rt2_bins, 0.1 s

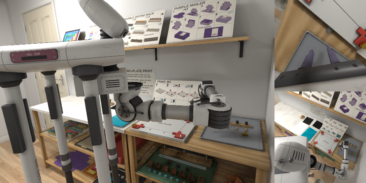R 690 191 876, 0 0 -100, -20 98 0, 44. Base. Camera 238 -739 1326, 5 97 -23, 99 -7 -7

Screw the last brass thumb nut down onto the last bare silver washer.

0 146 122 128 128 129 132 153 128 128 128
